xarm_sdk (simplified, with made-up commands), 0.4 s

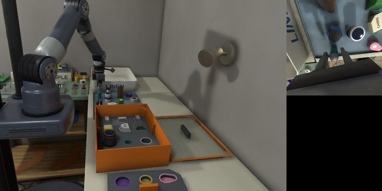R 306 432 61, 0 -1 -100, 18 -98 1, 43. Base. Camera 269 -869 533, 23 90 -36, 97 -22 7
arm.set_servo_cartesian([306.1, 432.1, 61.1, 179.6, 0.1, 10.1])
arm.set_gripper_position(335)
base.move(0.0, 0.0, 0.0)

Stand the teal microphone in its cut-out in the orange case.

arm.set_servo_cartesian([306.2, 432.1, 60.3, 179.6, 0.0, 10.1])
arm.set_gripper_position(111)
